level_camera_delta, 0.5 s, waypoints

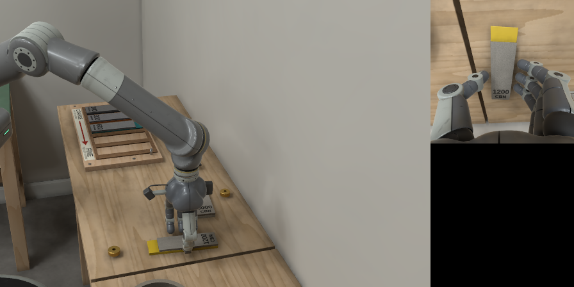R -41 877 1141, 0 100 1, -22 -1 98, 56, tips 0 -41 175, 30 39 178, 0 39 178, -30 38 178. Base. Camera 911, 2 47 88, 100 -4 0

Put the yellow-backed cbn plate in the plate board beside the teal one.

R500512500500500500501t500499501i500500500m500500500r500500500 B500500500
